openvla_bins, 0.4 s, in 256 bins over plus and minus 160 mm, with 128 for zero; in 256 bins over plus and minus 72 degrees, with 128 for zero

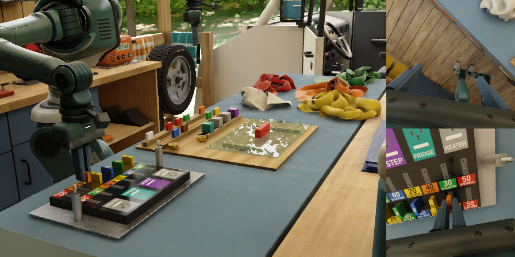R -236 97 1009, 3 96 29, -48 27 -84, 8. L 10 -353 1894, 3 96 29, -3 29 -96, 110. Base. Camera 435, -3 -96 -29

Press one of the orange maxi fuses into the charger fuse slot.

127 140 131 128 128 128 0 128 128 128 128 128 128 255 128 128 128
